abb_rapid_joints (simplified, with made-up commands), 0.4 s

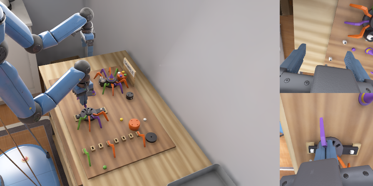R joints -29 8 97 0 -105 -73, 430 -19 74, 0 -1 -100, 98 22 0, 6. L joints 10 25 89 0 -114 -10, 565 303 166, 0 0 -100, 0 -100 0, 94. Torso joints 700. Camera 117 -1018 1119, 40 62 -67, 88 -45 12
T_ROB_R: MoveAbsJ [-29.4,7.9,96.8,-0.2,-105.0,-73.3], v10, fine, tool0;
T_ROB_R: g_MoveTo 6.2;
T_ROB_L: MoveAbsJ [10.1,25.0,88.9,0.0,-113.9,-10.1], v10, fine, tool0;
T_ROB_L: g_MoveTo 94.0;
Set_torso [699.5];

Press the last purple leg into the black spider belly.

T_ROB_R: MoveAbsJ [-29.8,7.5,93.8,-0.1,-101.1,-75.6], v50, fine, tool0;
T_ROB_R: g_MoveTo 0.0;
T_ROB_L: MoveAbsJ [10.2,25.0,88.9,0.0,-113.9,-10.1], v10, fine, tool0;
